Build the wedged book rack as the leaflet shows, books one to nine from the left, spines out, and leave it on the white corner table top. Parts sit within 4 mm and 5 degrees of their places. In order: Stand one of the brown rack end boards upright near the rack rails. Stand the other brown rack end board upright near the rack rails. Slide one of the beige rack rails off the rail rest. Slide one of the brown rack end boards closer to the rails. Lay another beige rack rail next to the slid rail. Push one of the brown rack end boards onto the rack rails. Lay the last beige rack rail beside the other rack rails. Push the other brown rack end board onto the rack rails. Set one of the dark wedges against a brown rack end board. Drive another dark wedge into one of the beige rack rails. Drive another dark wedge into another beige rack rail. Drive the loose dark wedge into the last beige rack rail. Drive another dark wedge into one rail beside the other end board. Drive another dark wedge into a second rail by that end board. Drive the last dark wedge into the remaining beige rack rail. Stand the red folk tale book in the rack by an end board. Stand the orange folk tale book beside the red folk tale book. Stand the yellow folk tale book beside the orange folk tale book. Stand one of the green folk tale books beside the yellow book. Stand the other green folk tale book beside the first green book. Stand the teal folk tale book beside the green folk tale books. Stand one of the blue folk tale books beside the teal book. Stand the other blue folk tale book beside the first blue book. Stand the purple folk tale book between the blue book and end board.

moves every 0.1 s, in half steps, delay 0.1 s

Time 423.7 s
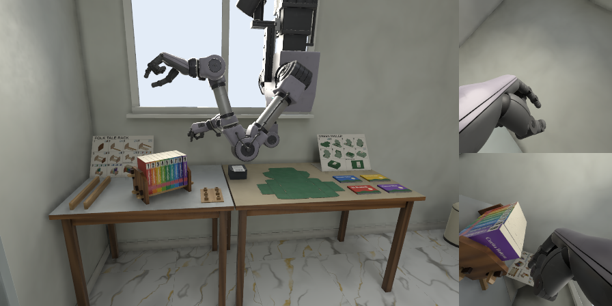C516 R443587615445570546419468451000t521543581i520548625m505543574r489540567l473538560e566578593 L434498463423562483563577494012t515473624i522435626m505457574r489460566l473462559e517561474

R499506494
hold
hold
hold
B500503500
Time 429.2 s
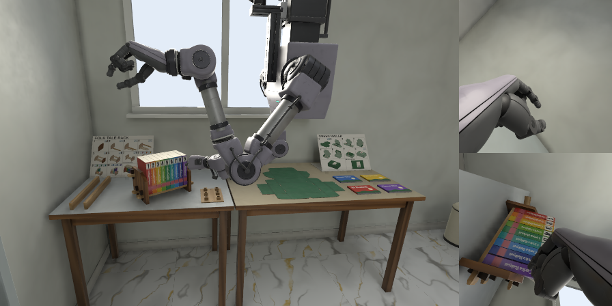C516 R449616574464538585407488466000t521544581i520546624m505543574r489540567l473538560e566579550 L429498407423562483563577494012t515473624i522435626m505457574r489460566l473462559e513561418

R500500500
hold
hold
R484500484
R464500465
R443498450
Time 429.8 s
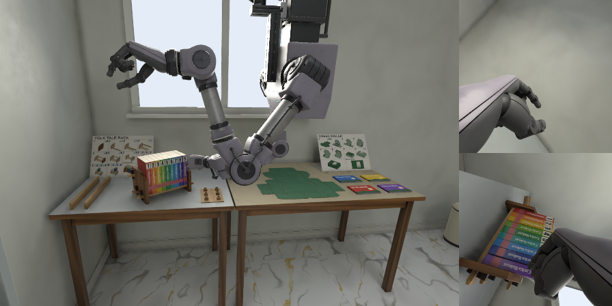C516 R447616571464538585407489466000t521544581i520546624m505543574r489540567l473538560e562579547 L429498407423562483564577494012t515473624i522435626m505457574r489460566l473462559e513561418

R438500446
R447500452
R463500464
R480500482
hold
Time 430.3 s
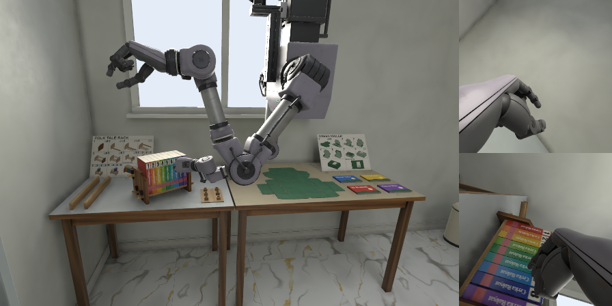C516 R434616559464538586407488466000t521544581i520546624m505543574r489540567l473538560e550579539 L429498407423562483563577494012t515473624i522435625m505457574r489460566l473462559e513561418

hold
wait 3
R501500502
hold
hold
hold
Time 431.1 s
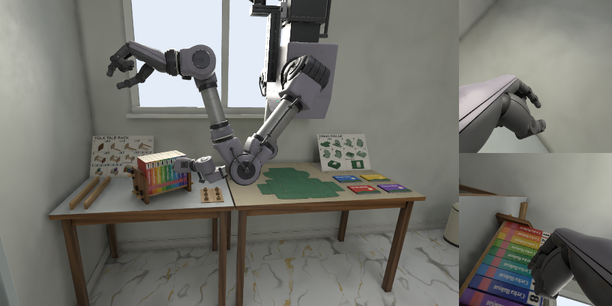C516 R434616559464538585407488466000t521544581i520546624m505543574r489540567l473537560e550579540 L429498407423562483563577494012t515473624i522435625m505457574r489460566l473462559e513561418

B502501500
B510507500
B522514500
B533522500
B541528500
B546532500
